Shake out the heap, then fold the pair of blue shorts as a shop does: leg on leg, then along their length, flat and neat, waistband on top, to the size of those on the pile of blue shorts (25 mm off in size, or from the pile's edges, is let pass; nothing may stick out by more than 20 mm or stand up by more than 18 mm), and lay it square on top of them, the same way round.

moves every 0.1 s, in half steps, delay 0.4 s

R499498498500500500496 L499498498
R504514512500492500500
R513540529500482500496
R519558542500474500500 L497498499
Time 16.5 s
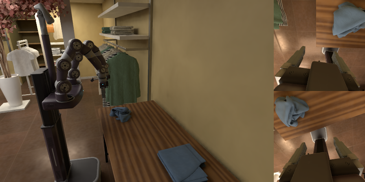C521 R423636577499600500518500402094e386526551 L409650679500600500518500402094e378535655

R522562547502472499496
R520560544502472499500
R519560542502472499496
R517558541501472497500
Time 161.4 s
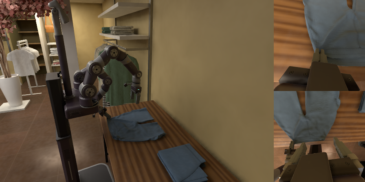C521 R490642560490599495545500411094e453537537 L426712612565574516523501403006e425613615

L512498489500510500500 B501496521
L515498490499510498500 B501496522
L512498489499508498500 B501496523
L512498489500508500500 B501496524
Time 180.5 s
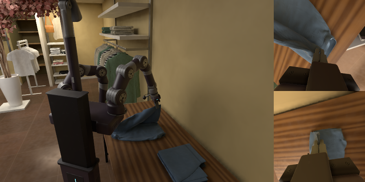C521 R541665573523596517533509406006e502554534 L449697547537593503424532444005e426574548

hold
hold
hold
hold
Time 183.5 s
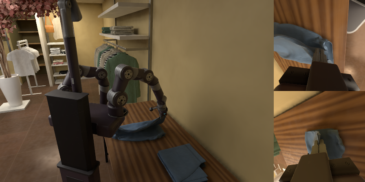C521 R548681556507590543530539413006e511573508 L450698538533594507406532505005e430575534

R505536479514500506500 L498510492513532502500
R504530482514502506500 L498512492514532502500
R502526487513502504500 L497512490514530502500
R501524488513500502500 L494514489513530502500
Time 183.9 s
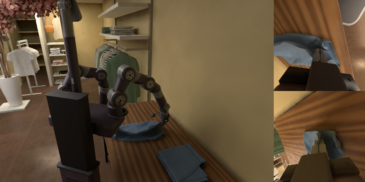C521 R550690551504585552529549417006e513583502 L450699536533594509409529530005e431576531

R502520490510500502500 L495514491513532502500
R502518490510500502500 L498516492514532502500
R499516494511500503500 L497516490514530502500
R498514496511500503500 L497518490513530502500
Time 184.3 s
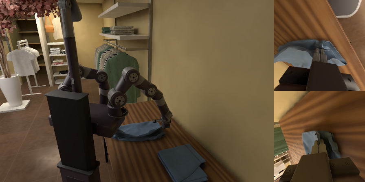C521 R552697548501580560526558423006e516593498 L450702535534594511418524553005e432579529

R498506496 L499512494510522502500
R499500498503500501500
hold
R497498499
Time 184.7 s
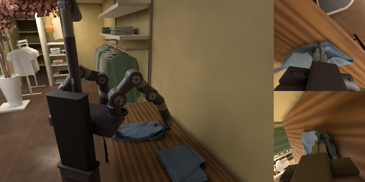C521 R552702546499575566525564428006e518600495 L450706533535593512432516572005e433583527

L497498499
hold
hold
Le509502504
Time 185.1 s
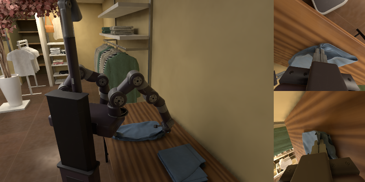C521 R553703546498573568524567430006e519602495 L450707532535593512440512579005e434585526

Le526504511
Le534506514
Le540506515
Le540506515
Le542506516
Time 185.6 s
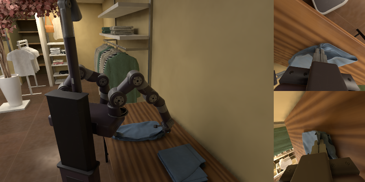C521 R553703546498573568524567430006e519602495 L450707532535593512439512579005e434585527

R497502499502500499500 L496504497
R496514502 L495512494502504499500
R495524503503500501500 L494518492504506498500
R495524503505500502500 L492520493503508496500
R496518502 L493516495503508496500
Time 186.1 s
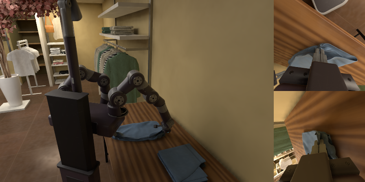C521 R553703546498573568524567430006e519602495 L450707532535593512439512579005e436585527

R496512500 L495510496505506497500
R497506499502500499503 L497506495505506497510
L496504497501504497503
R497498499500500500507 Le544514515
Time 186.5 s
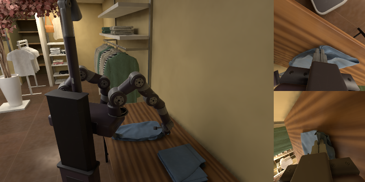C521 R552708547498571570524568431006e520607495 L449711531537592512443512581005e436589527

L498498501500500500507
hold
L499498498
hold
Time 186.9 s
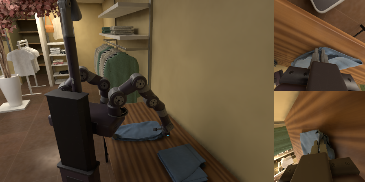C521 R552710547498570571524569432008e520610495 L449713530539591513446511584007e436592526

hold
hold
hold
hold
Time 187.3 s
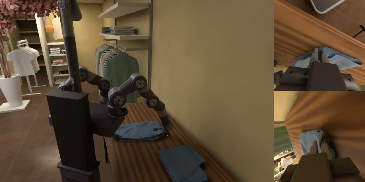C521 R552710547498571571524569432015e520609495 L449713531539591513446511584014e436592526

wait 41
R499498498502500499507 L497500499500500500506
hold
hold
hold
R498494496 L495496498499498503500
R498490488 L484492495495496512500
R500484478 L478488491492496520500
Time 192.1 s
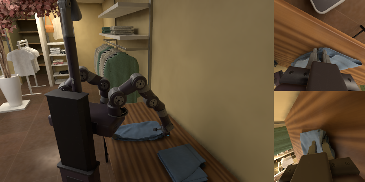C521 R552710547498570571524570432022e520610494 L449713530539591513446511584020e436592526

R500478470 L475484491491496522500
R502476470498500501500 L478480493490494521500
R501478472495500498500 L485480497490490521500
R501480475492500497500 L489482501490488521500
